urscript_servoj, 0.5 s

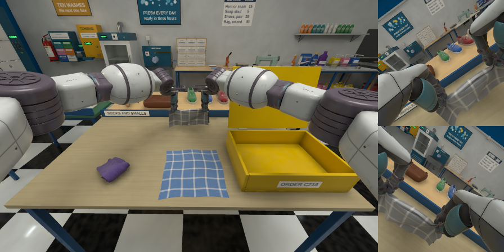R joints 124 23 -93 60 63 -53 44, 1058 -101 157, 15 -1 -99, 99 6 14, 0, tips 22 46 155, 34 61 155, 11 62 155. L joints 129 22 -104 60 -109 48 -133, 1057 92 152, 14 -1 -99, -99 6 -14, 0, tips 21 -46 154, 32 -60 154, 10 -62 155. Torso joints 368. Base. Head 0 32. Camera 246 0 520, 85 0 -52, 0 -100 0
servoj([2.1644, 0.4010, -1.6196, 1.0480, 1.0929, -0.9327, 0.7599]) # right
rq_move(255) # right
set_thumb([0.022, 0.046, 0.155]) # right
set_index([0.034, 0.061, 0.155]) # right
set_middle([0.011, 0.062, 0.155]) # right
servoj([2.2555, 0.3769, -1.8223, 1.0418, -1.9095, 0.8412, -2.3212]) # left
rq_move(255) # left
set_thumb([0.021, -0.046, 0.154]) # left
set_index([0.032, -0.060, 0.154]) # left
set_middle([0.010, -0.062, 0.155]) # left
set_torso([0.368])
set_base([0.000, 0.000, 0.0000])
set_head([-0.0015, 0.5499])

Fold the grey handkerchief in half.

servoj([2.1554, 0.4379, -1.6305, 1.1273, 1.0314, -0.9204, 0.8315]) # right
set_thumb([0.024, 0.076, 0.143]) # right
set_index([0.030, 0.049, 0.150]) # right
set_middle([0.008, 0.049, 0.149]) # right
servoj([2.2610, 0.4063, -1.8500, 1.1210, -1.9835, 0.8255, -2.2195]) # left
set_thumb([0.024, -0.074, 0.144]) # left
set_index([0.030, -0.049, 0.150]) # left
set_middle([0.007, -0.049, 0.148]) # left
set_base([0.000, 0.000, 0.0001])
set_head([-0.0025, 0.5499])
